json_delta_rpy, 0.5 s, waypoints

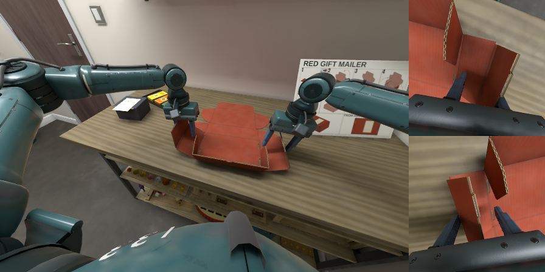R 487 -159 58, 1 11 -99, 1 99 11, 71. L 488 168 56, 0 -10 -100, 1 100 -10, 43. Base. Head 12 42. Camera 111 18 399, 73 16 -67, 21 -98 0

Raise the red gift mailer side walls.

{"right": {"position": {"x": -0.8, "y": 66.0, "z": 37.0}, "rotation": {"roll": 0.5, "pitch": 0.3, "yaw": 0.6}, "grip": 0.74}, "left": {"position": {"x": -0.9, "y": -53.7, "z": 36.8}, "rotation": {"roll": -0.7, "pitch": 0.0, "yaw": -0.1}, "grip": 0.38}, "head": {"pan": 0.0, "tilt": -0.1}}
